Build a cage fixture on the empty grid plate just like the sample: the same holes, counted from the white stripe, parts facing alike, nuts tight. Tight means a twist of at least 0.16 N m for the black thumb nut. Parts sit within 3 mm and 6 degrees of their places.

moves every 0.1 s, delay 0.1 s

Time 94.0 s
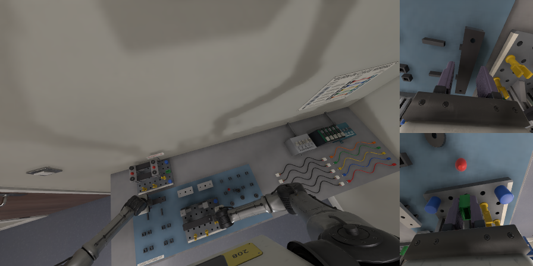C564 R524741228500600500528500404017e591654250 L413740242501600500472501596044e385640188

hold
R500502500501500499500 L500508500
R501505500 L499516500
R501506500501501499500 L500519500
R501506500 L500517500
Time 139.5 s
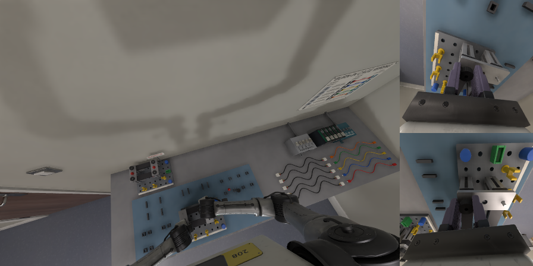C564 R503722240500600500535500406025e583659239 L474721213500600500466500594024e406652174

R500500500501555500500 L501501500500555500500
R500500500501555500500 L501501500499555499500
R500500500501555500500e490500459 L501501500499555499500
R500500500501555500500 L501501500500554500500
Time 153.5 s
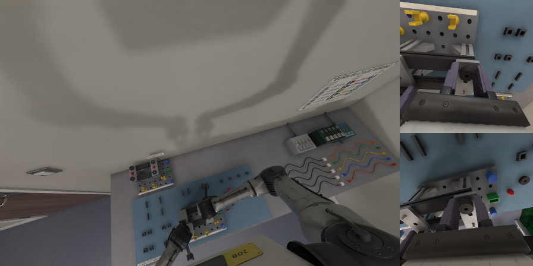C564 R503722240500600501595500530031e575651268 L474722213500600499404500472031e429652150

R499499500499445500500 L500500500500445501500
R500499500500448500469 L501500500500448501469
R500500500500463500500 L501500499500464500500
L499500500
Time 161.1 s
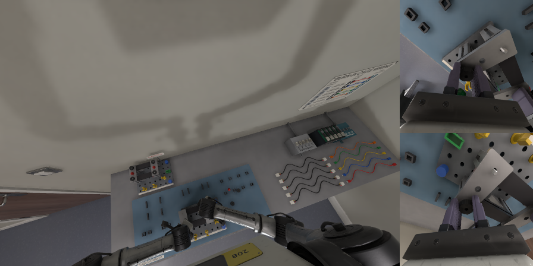C564 R503722240500600500441500420024e580660217 L474722213500600500560500580025e399650193

R500501500501555500500e481495458 L501500500500555499500
R500501500501552500500 L501500500500552500500
R500501500500533500500 L501500500500533500500
R500501500500513500500
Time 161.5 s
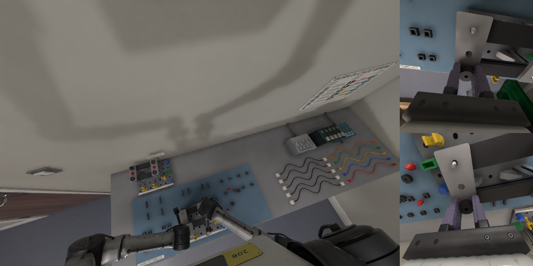C564 R503722240500600500401500484024e572658200 L474722213500600500599500515025e398647208

hold
L500500500500500500500
hold
hold
R500501500500496500510 L500500500500496500510
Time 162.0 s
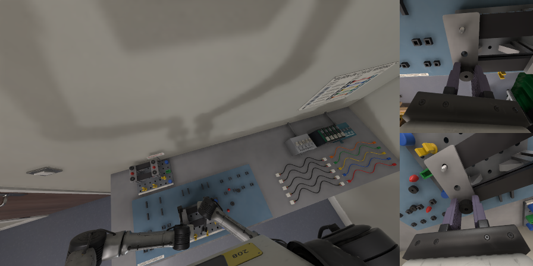C564 R503722240500600500400500496024e570658197 L474722213500600500600500504025e398647211

R500501500500490500507 L500500500500490500506
R500501500500480500500 L501500500500481500500
R500500500500469499500 L501500500500470500500
R499500500500457500500 L501500500500459500500
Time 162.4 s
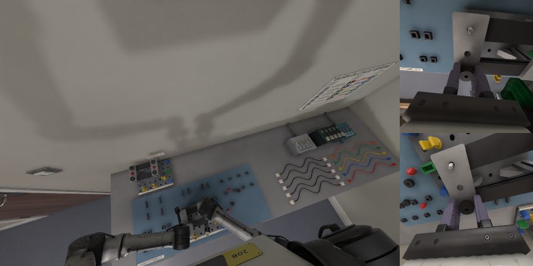C564 R503723240500600500403500478031e572658200 L474722213500600499597500523026e398647208

R499499501500449500500 L500500500500450500500
R500500500500445500500e517503547 L500500500500446500500
R500500500499445500500 L500500500500445500500
R500500500499445500500 L500500500500445501500e509505467
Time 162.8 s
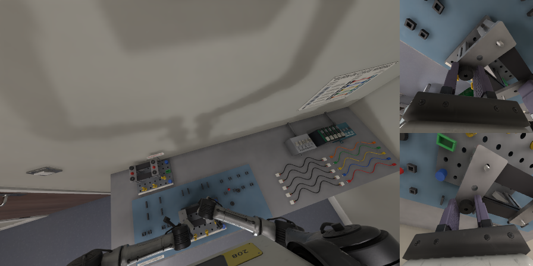C564 R503722240500600501435501424031e579660216 L474722213501600499566500575031e399650194

R500500500499445500500 L499500499500445501500
R500500500500445500500 L500500500501446500500
R500500500500445500500 L500500500500445500500
R499500500499445500500 L500500500500445500500
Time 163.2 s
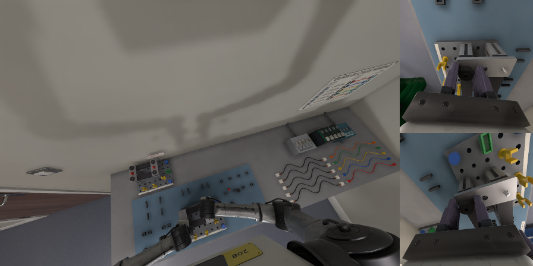C564 R503722240500600501518501402031e583659234 L474722213501600500483500599031e403652180

R500500501499445500500 L500500500500446501500
R500500500500445500500 L501500500500446501500
R500500500500445500500 L501500500500445500500e524501469
R500499500499445499500 L500500500500445500500
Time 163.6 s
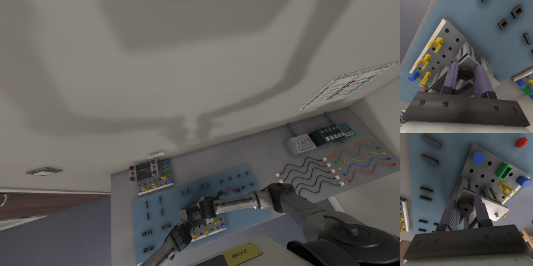C564 R503722240500600501583500444031e581657250 L474722213500600499418501557031e412653166

R499499501499445499500 L499500500500445500500
R500500500500445500500 L500500500500445501500
R500500499500445500500 L501500499500445501500
R500500500499445500500 L501500500500445500500e540495474
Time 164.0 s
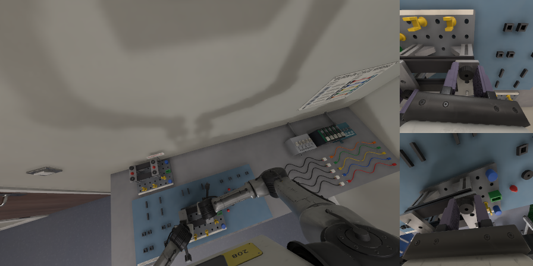C564 R503722240500600501598500520031e576652265 L474722213500600499402500481031e425652153

R499500500499445500500 L500500500500445500500
R500500500500445500500 L499500501500446501500
R501500500500447499469 L501500500500448501469
R500500500499463499500 L501500499500463501500e534493490
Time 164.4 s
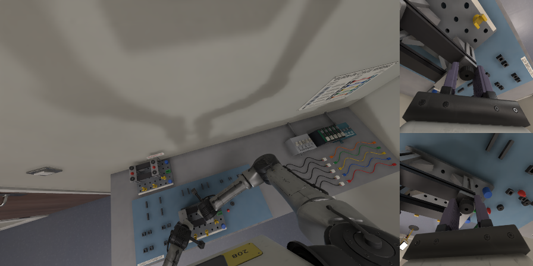C564 R503722240500600501554499584031e568646278 L474722213501600499444500417031e443650143

L500500500
R499500500500515500500 L499500501501515500500
R500500500500540501500 L501500501501540499500
R501500499500553501500 L501500501500553499500
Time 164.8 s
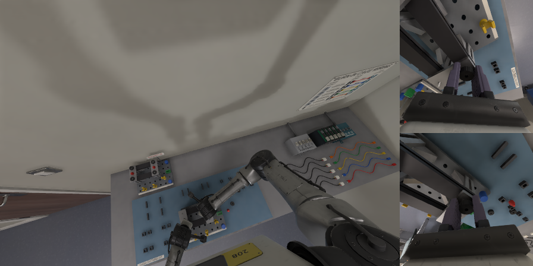C564 R503722240501600500548499587025e565644282 L474722213500600500450500413025e449648141

R501500500500555500500 L501500500500555500500
R500500500500555500500 L501500500500555499500e453506525
R500500500500556500500 L501500500500555499500
R500500500501556500500 L501500500500555499500
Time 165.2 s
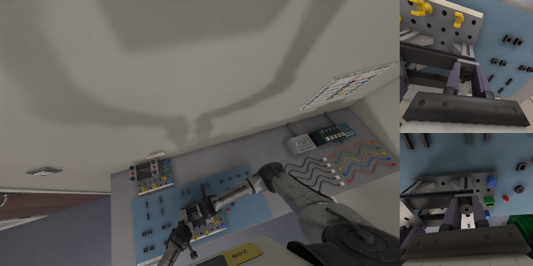C564 R503722240500600500596500528024e574650270 L474722213500600499403500475025e430652149

R500500500501555500500 L501500500501555499500
R500500500501555500500 L501500500500555499500
R500500500500555500500 L501500500500555499500
R500500499500555500500 L501500500500555499500e472499535
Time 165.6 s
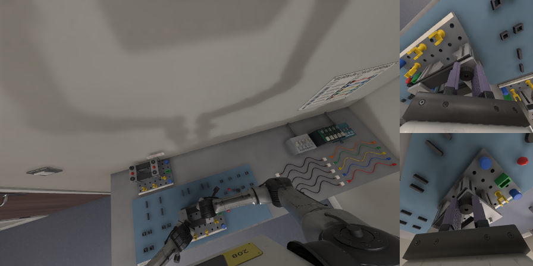C564 R503722240501600500587500450024e580655256 L474722213500600500414500551025e416653162

R500500499500555500500 L501500500500554499500
R500500500500555500500 L501500500500554499500
R500500500501556500500 L501500500500555499500
R500500500501556500500 L501500500500555500500
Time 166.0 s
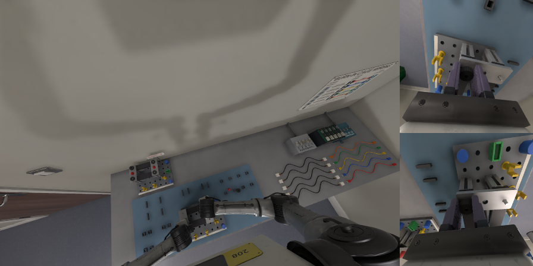C564 R503722240501600500526500403023e583659240 L474722213500600500474500597025e406652176

R500500500501556500500 L501500500500556500500
R500500500501556501500 L500500500500556500500
R500500500501556501500 L499500500500555500500
R500500500500556500500 L499500500500555500500
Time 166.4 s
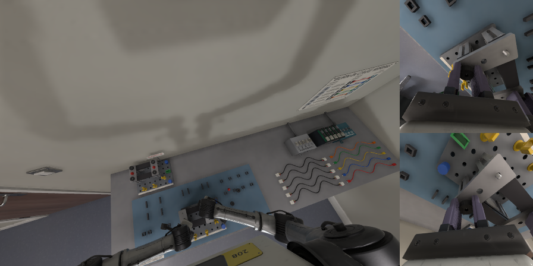C564 R503722240500600500450500413024e581660222 L474722213500600500551500586024e400651190

R499500501500553500500 L500500501500552500500
R500500501501535500500 L500500501500535500500
hold
hold
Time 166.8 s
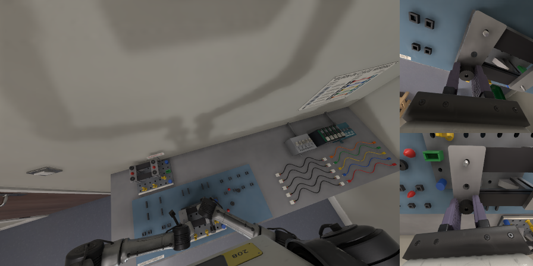C564 R503722240500600500410500457025e576659206 L474722213500600500590500544025e398648202

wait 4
L501500501
hold
hold
R500500500500523500500e492499486 L501500501500523500500
R500500500500541500500 L501500501500542500500e500494534
R500500501500533500500 L501500501500534500500
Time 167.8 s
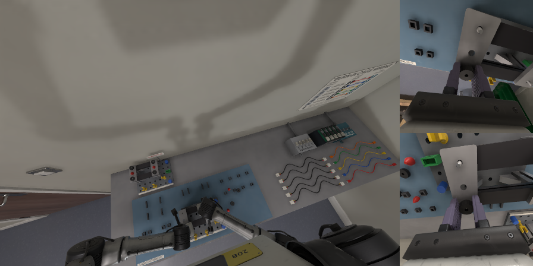C564 R503722240500600500403500476024e575659204 L474722213500600500597500525026e398648204

R501500500500514500500 L501500502500514500500
hold
R501500500
L501500501500499499510
L501500501500496499508
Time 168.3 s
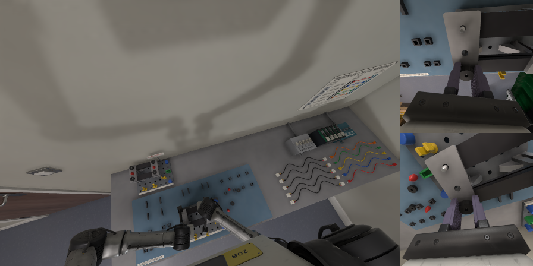C564 R503722240500600500400500495024e571658198 L474722213500600500600500504023e398646212

L501500501500491500500
L501500500500480500500
L501500499500468500500
L500500499500456500500
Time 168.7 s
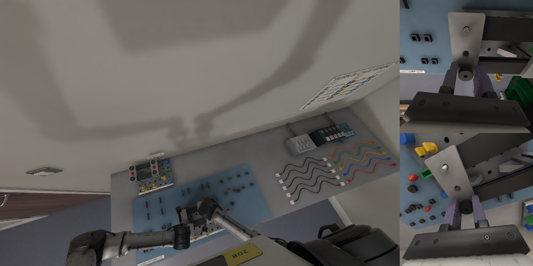C564 R503722240500600500400500495024e571658198 L474722214500600500598500518031e398647209

L501500500500447500500
L500500500500443500500
L501500500500443500500
L500500500500443500500
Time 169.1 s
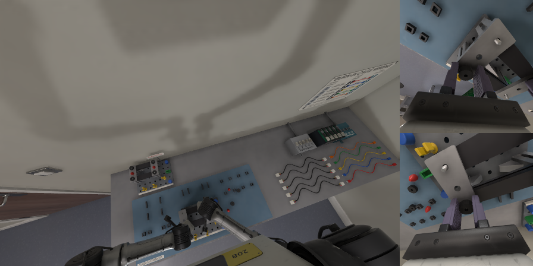C564 R503722240500600500400500495024e571658198 L474722213500600499563500578031e399650194

L500500500500443501500
L500500500500442501500
L501500500500445500469
L501500499500462500500
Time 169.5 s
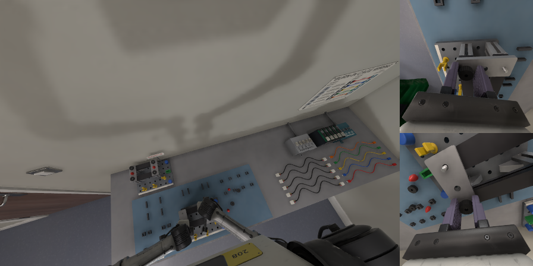C564 R503722240500600500400500495024e571658198 L474722214500600499485501599031e404652179

L501500500
L501500501501516500500
L501501500501542500500e485498529
L501501500500555500500
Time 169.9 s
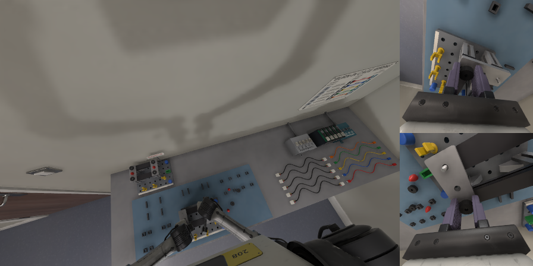C564 R503722240500600500400500495024e571658198 L474722213500600500461500592026e407652174

L500501500500558500500
L500500500500558500500
L500500500500559500500
L501500500500559500500
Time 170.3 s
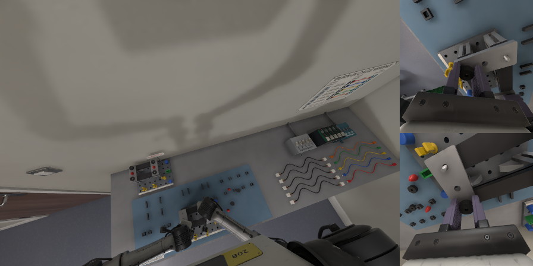C564 R503722240500600500400500495024e571658198 L474722213500600500539500592026e401651189

L500500501500555500500
L500500501500535499500
hold
L501500500500503500500
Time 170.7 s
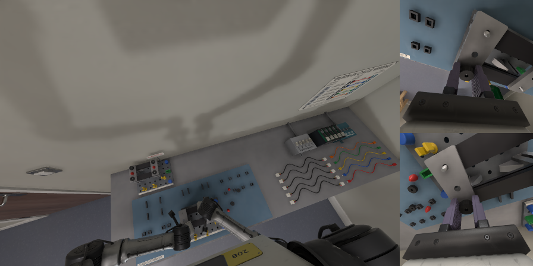C564 R503722240500600500400500495024e571658198 L474722213500600500589500545025e398648202

hold
hold
R501500500500501500512 L501500500500500500511
hold
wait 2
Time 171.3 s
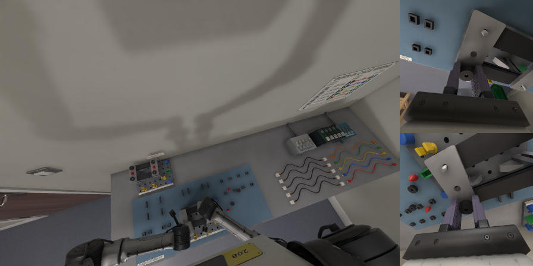C564 R503722240500600500400500495024e571658198 L474722213500600500590500543025e398648203

hold
hold
R499497500 L500497501
R500484501 L499484500
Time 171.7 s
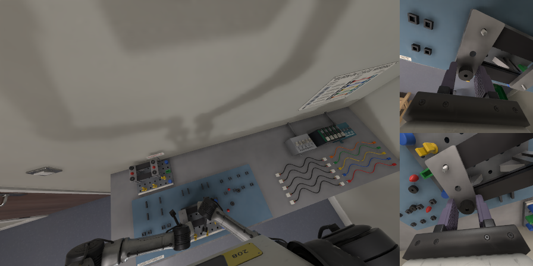C564 R503722240500600500400500496036e571658198 L474722213500600500590500543036e398648203

R502472501500499500504 L495472499
R508475503500494500500 L481471494500495500500
R516487505500487499500 L465478490500489500500
R521499508500483499500 L452488485499484500500
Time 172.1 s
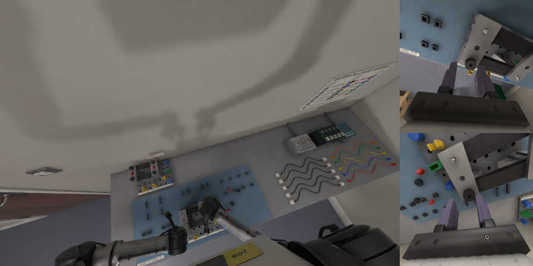C564 R505713241500600501400500490036e573657197 L470712212500600500588500547036e393645202

R523507509500481500500 L447497484499483500500
R525511510500481500500 L446501484500483500500
R526512510500480500500 L446501484500483500500
R525512510500480500500 L445501483500483500500
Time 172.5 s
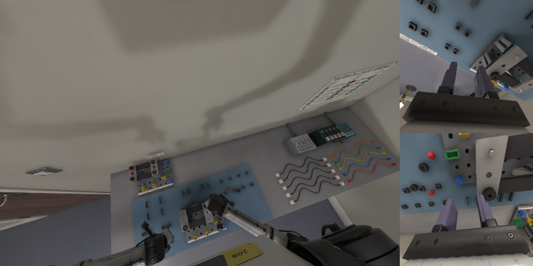C564 R515716244500600501407501464040e584657204 L448710206501600500574500567036e377632189

R524512509500481500500 L447501484500484501500
R525513509499481500500 L456501487500486501500
R526513509499481500500 L468501490500489500500
R526512511500481500500 L483501495
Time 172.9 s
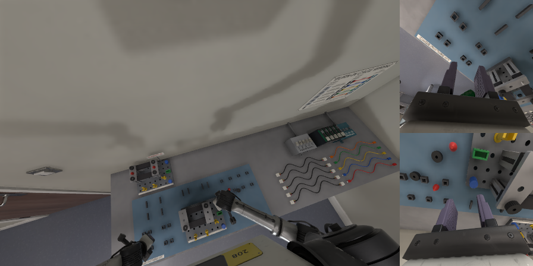C564 R525721248500600500420500439040e595655213 L428711200500600499558500581036e367617179

R525512510500480500500 L493500498
R525512509500480500500
R525512509500481500500
R525512509500481500500
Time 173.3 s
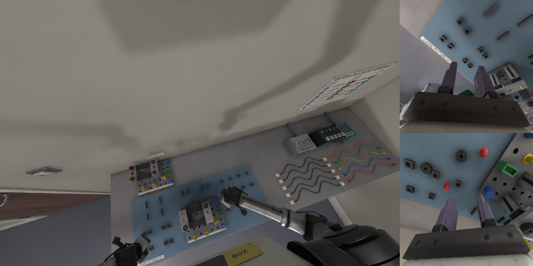C564 R536726252500600500441500419040e605651221 L425711199500600500556500583036e365613177

R525512510500481500500
R525512510500481500500
R525512509500481500500
R525512509500480500500
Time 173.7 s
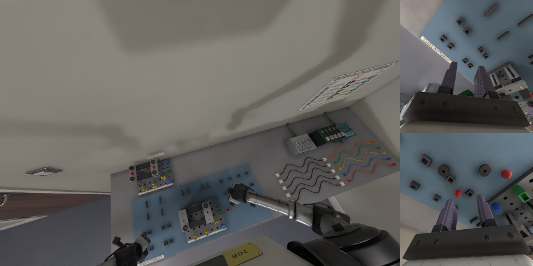C564 R546731256500600500465500406040e612646229 L425711199500600500556500583036e365613177

R525512509500480500500
R524512510500481500500
R522514508500482500500
R516518506500487500500
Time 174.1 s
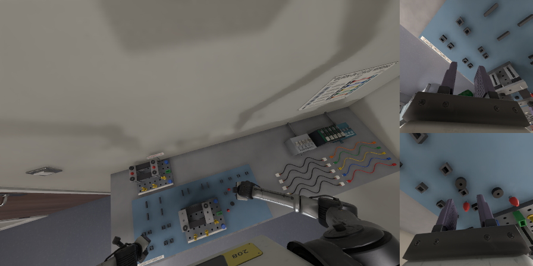C564 R556737260500600500493500400040e617642236 L425711199500600500556500583036e365613177

R510520503500493500500
R504514502
hold
hold
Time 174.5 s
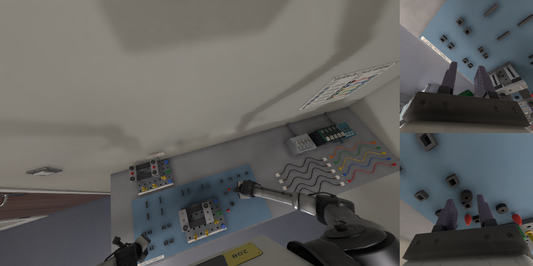C564 R560743261500600500502500400040e617642239 L425711199500600500556500583036e365613177

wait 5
L499500500
hold
hold
hold
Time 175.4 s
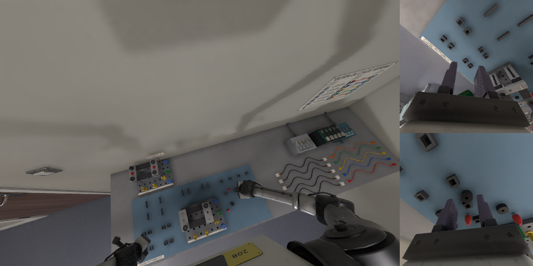C564 R560743261500600500502500400040e617642239 L425711199500600500556500583036e365613177

R500508499
R500516499
R499520499
R500517500
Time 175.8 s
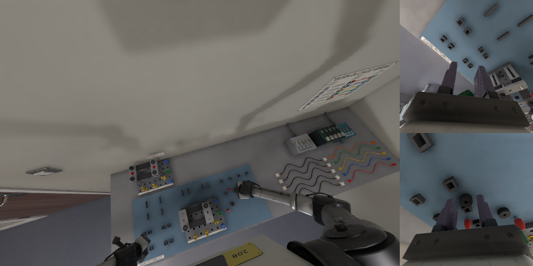C564 R560747261500600500502500400040e615643238 L425711199500600500556500583036e365613177

R500510500
hold
hold
R500500500500500500460
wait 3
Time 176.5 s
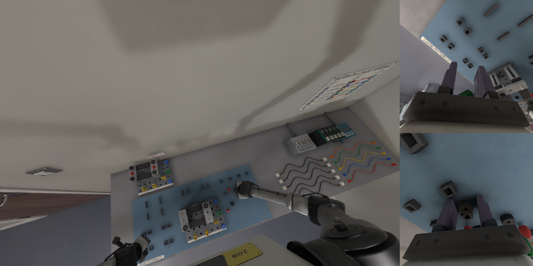C564 R560751261500600500502500400040e612645238 L425711199500600500556500583036e365613177

hold
hold
hold
hold
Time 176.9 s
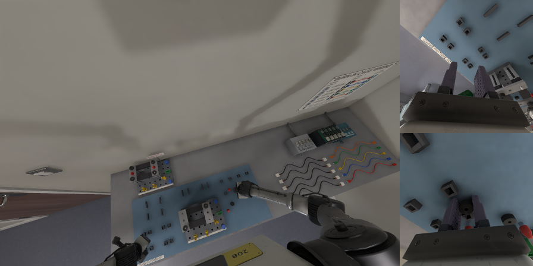C564 R560751261500600501502501400025e612646238 L425711199500600500556500583036e365613177

R500497498
R500485498
R500470498
R496458497
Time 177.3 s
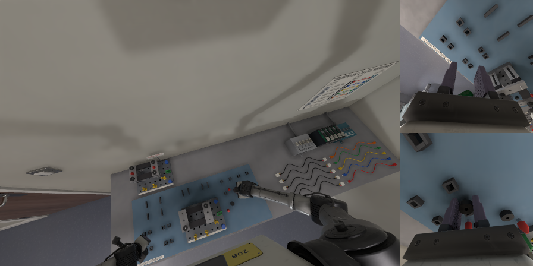C564 R560747261500600500502500400025e613645238 L425711199500600500556500583036e365613177

R487454496
R471461491 L500500500
R459472486
R450479484
